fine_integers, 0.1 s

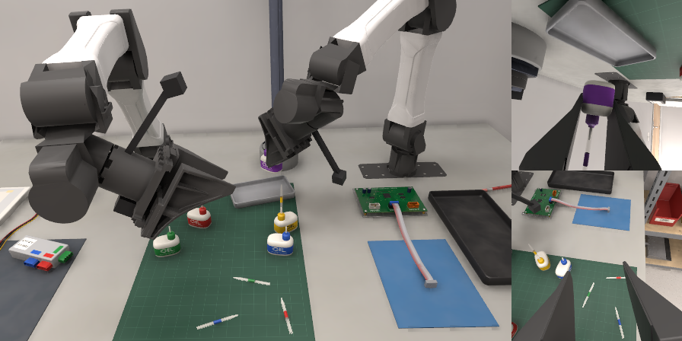R 430 -93 222, -11 82 -56, 95 26 19, 55. L 169 -14 98, -48 -61 -62, 77 -64 3, 29. Camera 864 -33 498, -85 -3 -52, -1 100 -4
43020,-9347,22204,-13218,-19158,-9131,5467,16913,-1415,9845,22902,10597,-10803,2852

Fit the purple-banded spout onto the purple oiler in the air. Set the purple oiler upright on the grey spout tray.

43034,-9319,22204,-13229,-19148,-9126,5464,16024,-3469,7219,23335,10245,-10989,1852
